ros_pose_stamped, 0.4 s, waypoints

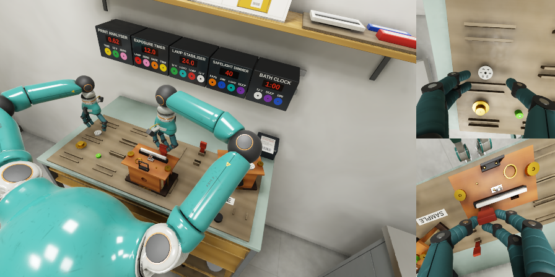R 437 -47 204, 1 4 -100, 29 95 4, 14, tips 0 -20 145, 12 23 146, -12 0 143. L 531 384 66, 0 2 -100, 0 -100 -2, 62, tips 0 46 146, 12 -34 147, -12 -33 147. Base. Camera -101 -327 823, 72 15 -68, 32 -94 13
right_pose: {position: {x: 0.4371, y: -0.0465, z: 0.2035}, orientation: {x: 0.149, y: 0.989, z: 0.020, w: 0.002}}
right_gripper: {position: 0.0141}
right_thumb: {thumb_x: 0.0000, thumb_y: -0.0196, thumb_z: 0.1448}
right_index: {index_x: 0.0115, index_y: 0.0231, index_z: 0.1462}
right_middle: {middle_x: -0.0115, middle_y: 0.0000, middle_z: 0.1433}
left_pose: {position: {x: 0.5313, y: 0.3839, z: 0.0656}, orientation: {x: -1.000, y: 0.001, z: 0.001, w: 0.012}}
left_gripper: {position: 0.0622}
left_thumb: {thumb_x: 0.0000, thumb_y: 0.0455, thumb_z: 0.1456}
left_index: {index_x: 0.0115, index_y: -0.0343, index_z: 0.1468}
left_middle: {middle_x: -0.0115, middle_y: -0.0333, middle_z: 0.1467}
base: {forward: 0.0000, left: 0.0000, turn_left: 0.000}

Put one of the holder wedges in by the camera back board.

right_pose: {position: {x: 0.4374, y: -0.0465, z: 0.1653}, orientation: {x: 0.149, y: 0.989, z: 0.020, w: 0.001}}
right_gripper: {position: 0.0001}
right_thumb: {thumb_x: 0.0000, thumb_y: -0.0125, thumb_z: 0.1425}
right_index: {index_x: 0.0115, index_y: 0.0117, index_z: 0.1426}
right_middle: {middle_x: -0.0115, middle_y: 0.0000, middle_z: 0.1429}
left_pose: {position: {x: 0.5317, y: 0.3841, z: 0.0501}, orientation: {x: -1.000, y: 0.000, z: -0.001, w: 0.013}}
left_gripper: {position: 0.0445}
left_thumb: {thumb_x: 0.0000, thumb_y: 0.0319, thumb_z: 0.1456}
left_index: {index_x: 0.0115, index_y: -0.0308, index_z: 0.1468}
left_middle: {middle_x: -0.0115, middle_y: -0.0298, middle_z: 0.1468}
